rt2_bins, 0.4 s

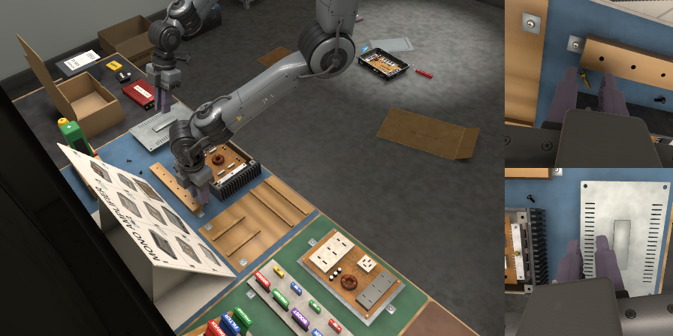R 276 -209 133, 34 7 -94, 20 -98 0, 17. L 363 71 45, 0 0 -100, 9 -100 0, 26. Base. Camera 645 677 868, -40 -53 -75, -74 66 -7

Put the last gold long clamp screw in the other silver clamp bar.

0 128 128 128 128 128 128 209 121 127 125 128 128 126 185 128 128 128
